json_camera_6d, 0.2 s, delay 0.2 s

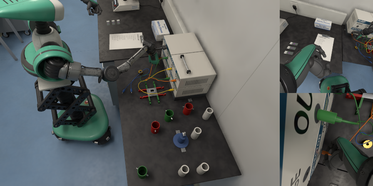R 152 -265 1360, 39 -27 88, 4 96 28, 1, tips 17 35 106, 18 57 108, 7 45 63, -11 43 56, -22 42 51. L -326 -570 1319, 17 96 21, -81 26 -53, 13, tips 17 -27 106, 18 -67 108, 6 -43 74, -10 -41 66, -21 -39 59. Base. Camera 1016, -1 -58 -82
{"right": {"position": [0.152, -0.265, 1.360], "rotation": [0.922, 0.070, -0.382, 0.042, 0.960, 0.277], "gripper": 0.001, "thumb": [0.017, 0.035, 0.106], "index": [0.018, 0.057, 0.108], "middle": [0.007, 0.045, 0.063], "ring": [-0.011, 0.043, 0.056], "little": [-0.022, 0.042, 0.051]}, "left": {"position": [-0.326, -0.570, 1.319], "rotation": [0.566, 0.080, -0.820, -0.807, 0.257, -0.532], "gripper": 0.013, "thumb": [0.017, -0.027, 0.106], "index": [0.018, -0.067, 0.108], "middle": [0.006, -0.043, 0.074], "ring": [-0.010, -0.041, 0.066], "little": [-0.021, -0.039, 0.059]}, "base": [0.000, 0.000, 0.000]}

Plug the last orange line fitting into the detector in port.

{"right": {"position": [0.162, -0.266, 1.361], "rotation": [0.921, 0.070, -0.382, 0.042, 0.960, 0.277], "gripper": 0.000, "thumb": [0.022, 0.063, 0.086], "index": [0.025, 0.030, 0.087], "middle": [0.007, 0.045, 0.063], "ring": [-0.011, 0.043, 0.055], "little": [-0.022, 0.042, 0.051]}, "left": {"position": [-0.325, -0.570, 1.319], "rotation": [0.567, 0.081, -0.820, -0.807, 0.257, -0.532], "gripper": 0.013, "thumb": [0.017, -0.028, 0.106], "index": [0.017, -0.067, 0.108], "middle": [0.006, -0.043, 0.074], "ring": [-0.010, -0.041, 0.066], "little": [-0.021, -0.039, 0.059]}, "base": [0.000, 0.000, 0.000]}
